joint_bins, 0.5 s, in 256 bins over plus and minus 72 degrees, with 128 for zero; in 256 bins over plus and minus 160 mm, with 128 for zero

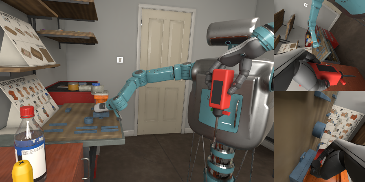R joints 82 54 -99 83 20 -102 45, 496 -561 70, -47 -77 -42, 85 -52 0, 11, tips 16 29 125, 15 66 126, 7 44 68. L joints 102 46 -63 96 113 -77 -55, 504 146 324, 39 -11 -91, 21 98 -3, 36, tips 16 -21 124, 21 -72 125, 5 -71 126. Torso joints 296. Base. Camera 973 330 392, -64 -74 -19, -76 65 3

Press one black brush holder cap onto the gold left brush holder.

128 129 128 129 128 128 128 0 128 128 128 128 128 128 128 128 128 128 128 128 128 128 128 128 56 128 128 128 128 128 128 128 128 128 128 128 128 128
